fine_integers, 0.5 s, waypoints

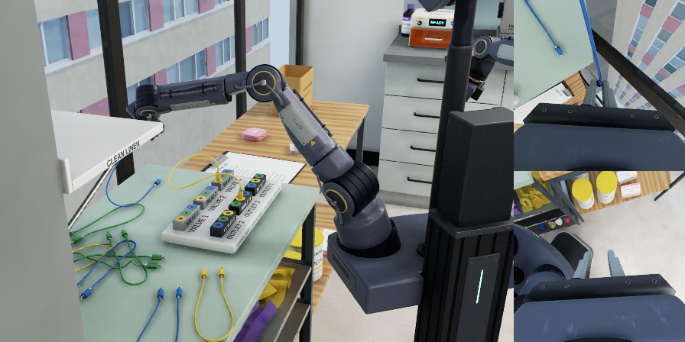R 332 -238 212, 26 26 -93, 71 -71 0, 30. L 508 675 183, 75 6 -66, 51 58 64, 11. Base. Camera -1197 779 788, 89 -23 -40, -26 -97 -1
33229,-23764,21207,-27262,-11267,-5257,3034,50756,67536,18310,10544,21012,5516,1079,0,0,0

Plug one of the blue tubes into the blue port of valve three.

33215,-23771,21169,-27252,-11266,-5268,3034,46556,66699,25608,16669,20039,9732,22,2,-1,2
